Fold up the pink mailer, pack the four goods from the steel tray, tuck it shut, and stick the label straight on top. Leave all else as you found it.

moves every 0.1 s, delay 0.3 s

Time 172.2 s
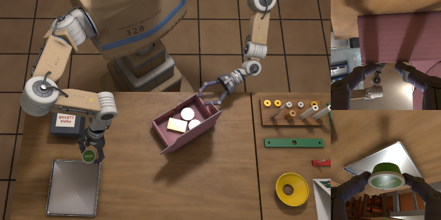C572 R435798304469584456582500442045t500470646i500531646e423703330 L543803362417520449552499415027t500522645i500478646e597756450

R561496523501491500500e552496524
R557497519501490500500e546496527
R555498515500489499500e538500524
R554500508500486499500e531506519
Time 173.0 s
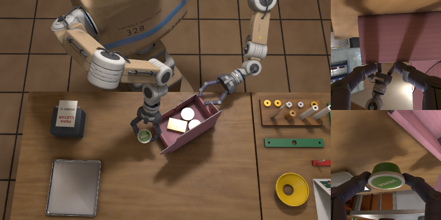C572 R488796320484585449595501470045t500470646i500531646e463700349 L543803362417520449552499415027t500522645i500478646e597756450

R537514507
R523523506e520531509
R511530504e513534501
R502530501e506531496
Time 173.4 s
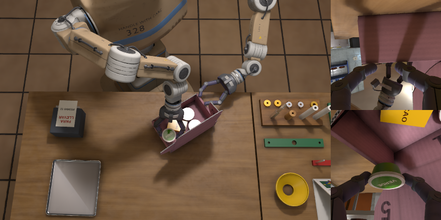C572 R510798322492585448599501487045t500470646i500531646e474708357 L543803362417520449552499415027t500522645i500478646e597756450

R499526500e503527496
R498520500e502523497
R499514500e501516498
R499509500500499500500e500514497
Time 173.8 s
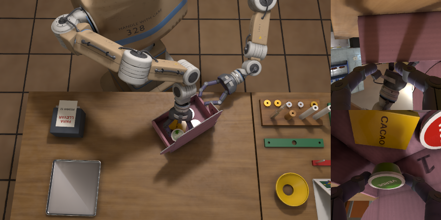C572 R515811324493585448599500487045t500470646i500531646e478721356 L543803362417520449552499415027t500522645i500478646e597756450

R498507501
hold
hold
hold
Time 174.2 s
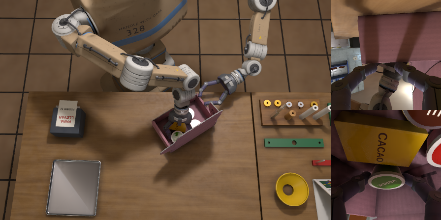C572 R515817324493585448599501487045t500470646i500531646e478727355 L543803362417520449552499415027t500522645i500478646e597756450

hold
R498499500
R497499499
R497499499
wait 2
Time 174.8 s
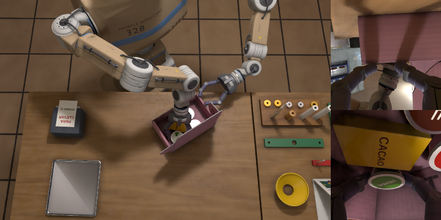C572 R515818324493585448599500488045t500470646i500531646e478727355 L543803362417520449552499415027t500522645i500478646e597756450

Rt500505499i500492499
Rt500501500i500499500
R499499501t500498500i500502500 L500503501
R499497501t500496500i500503500 L500501501
R499485501t500491500i500507500 L500495501
R498471500t500492500i500507500 L500488500501499499500
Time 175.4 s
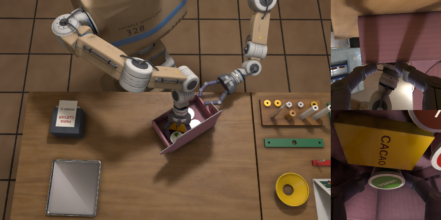C572 R515818323493585448599500488047t500469646i500533647e478727355 L543803362417520449552499415027t500522645i500478646e597756450

R492458501t500495500 L498485500503498499500t500501500i500499500
R485453501t500499500i500502500e486462494 L496489500506497500500
R484465501501499499500e485469493 L495492499509496500500
hold
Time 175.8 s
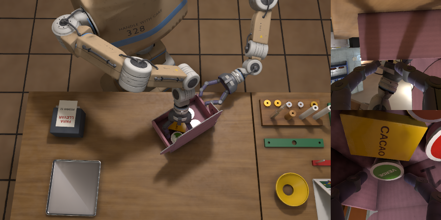C572 R515810323493585448599500488062t500460646i500539647e475718353 L544800362417521448553500415027t500522645i500479646e599753451

R496497500
hold
hold
hold
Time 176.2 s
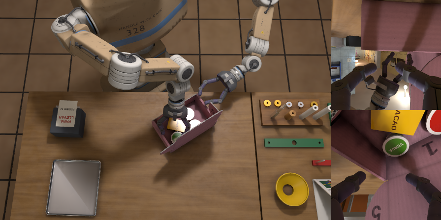C572 R510798324495585448599499489063t500460646i500540647e471710351 L542798361420526447557508418029t500523645i500478646e600750452

R495495501501499499500 L497497500504498500500
R491492501502498499500e491490495 L497496500507496500500
R489490500502498499500e489485496 L496496501509496500500
R489490501504497498500e485485493 L496495500511495500500
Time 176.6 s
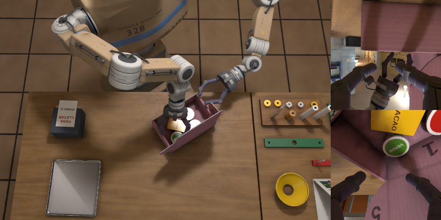C572 R510798324495585448599499489063t500460646i500540647e471710351 L543798361419526447557508418029t500523645i500478646e600750452

R483488499509491495500 L492493497520489499500
R477486498515484491500 L488492495529483498500
R473486497521478486500e410498455 L484492493535477497500
R473487497524474482500 L483492492537472496500
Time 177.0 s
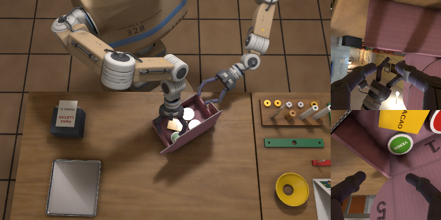C572 R506794324500588453600497494063t500460646i500540647e460702345 L542797361424535445564522426029t500523645i500478646e601745452

R475489497523473478500 L484493491535468495500
R478490497522473475500 L484493491532465495500e470463451
R481490497519476475500 L484494491527466495500
R484489496516480476500 L485495491522467495500
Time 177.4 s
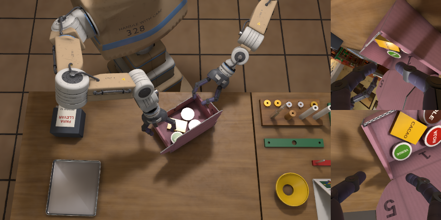C572 R497790323526595481596478519063t500460646i500540647e430702331 L537796358443562447582545464029t500523645i500478646e599736445

R489488497512486480500 L486497492517472496500
R495485496511493484500 L487497493512478497500
R502482491515501487500 L488500494507485498500
R507480484521506489500 L489503494503492499500
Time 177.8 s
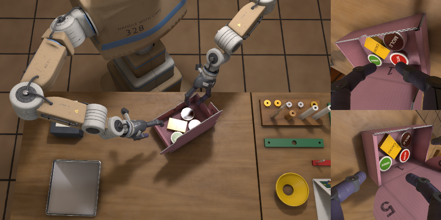C572 R489785323560576524567436538063t500460646i500540647e396717329 L530794353476587457586540532029t500523645i500477646e580721422

R512480477527510490500 L489514493
R515479474531512491500 L490525493
R517480472534511492500 L492530493
R517481472535509493500 L493529495
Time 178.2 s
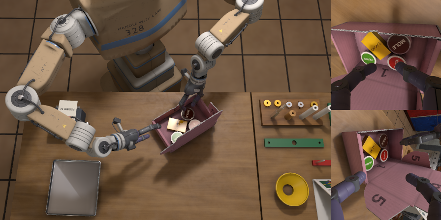C572 R490778319572558538554419521063t500460646i500540647e394722329 L526794350485591462579534551029t500523645i500477646e572720416

R515484477531506495500 L496522498
R512487483524504496500 L498514501e496506498
R508492492514503498500 L500509502e498504499
R503496499505501499500 L500506502
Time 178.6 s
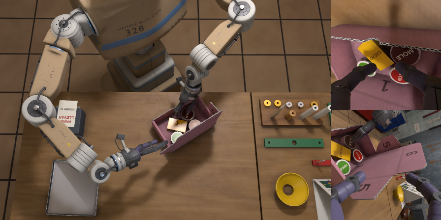C572 R498768305584525548543416467063t500460646i500540647e408735325 L521808346485591462579534551029t500523645i500477646e566729412

L500504502
L500504502t500502501
Lt500503502
L499503501
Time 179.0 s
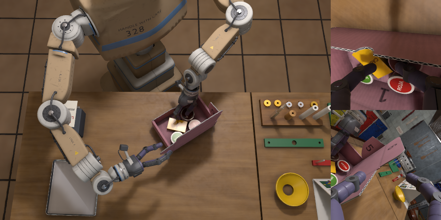C572 R500765301586514549540422451063t500460646i500540647e412739325 L521812346486591462579534551028t500522645i500477646e566730411

Lt500505503
Lt500506503
Lt500507503
Lt500508503
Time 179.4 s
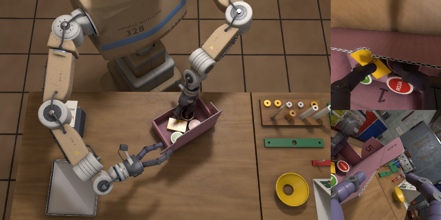C572 R501765301586514549540422451063t500460646i500540647e412739325 L522812346486591462579533551026t500520644i500477646e566730411

R501498503 Lt500509503
R502498504
Lt500510503
hold
Lt500511503
Lt500511503
